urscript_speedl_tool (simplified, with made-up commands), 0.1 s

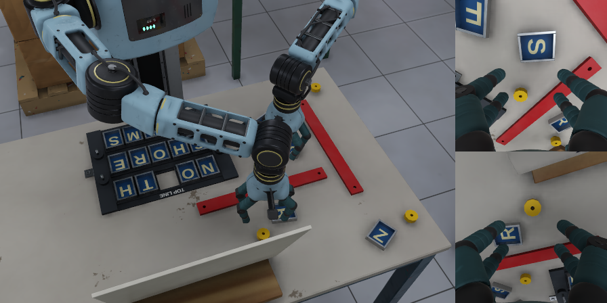R 78 834 508, 0 100 0, -100 0 -6, 65, tips 19 -41 131, 19 41 131, -19 41 131, -19 -41 131. L 128 837 697, 0 100 0, 85 0 -53, 66, tips 19 41 131, 19 -41 131, -19 -40 131, -19 40 131. Base. Camera 900, 0 78 63, 100 0 0

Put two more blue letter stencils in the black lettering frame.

right: speedl(in_tool([0.000, 0.000, 0.000, 0.00, 0.00, 0.00]), a=5)
right: rq_move(105)
right: set_thumb([0.000, 0.000, 0.000])
right: set_index([0.000, 0.000, 0.000])
right: set_middle([0.000, 0.000, 0.000])
right: set_ring([0.000, 0.000, 0.000])
left: speedl(in_tool([0.000, 0.000, 0.000, 0.00, 0.00, 0.00]), a=5)
left: rq_move(103)
left: set_thumb([0.000, 0.000, 0.000])
left: set_index([0.000, 0.000, 0.000])
left: set_middle([0.000, 0.000, 0.000])
left: set_ring([0.000, 0.000, 0.000])
set_base([-0.001, 0.044, 0.28])
